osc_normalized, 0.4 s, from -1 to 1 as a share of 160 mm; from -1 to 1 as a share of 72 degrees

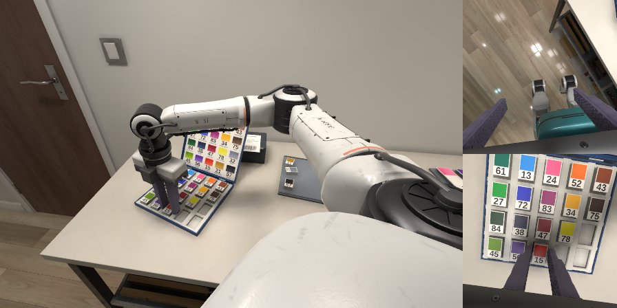R 486 -295 26, 0 0 -100, -99 -13 0, 30. L 288 100 318, 0 0 -100, 0 -100 0, 128. Base. Head -55 35. Camera 121 -72 477, 47 -67 -57, -82 -57 0

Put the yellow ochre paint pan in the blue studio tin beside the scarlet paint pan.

[-0.031, -0.042, 0.122, 0.000, 0.000, 0.000, 0.53, 0.000, 0.000, 0.000, 0.000, 0.000, 0.000, -1.00, 0.000, 0.000, 0.000, 0.000, 0.000]
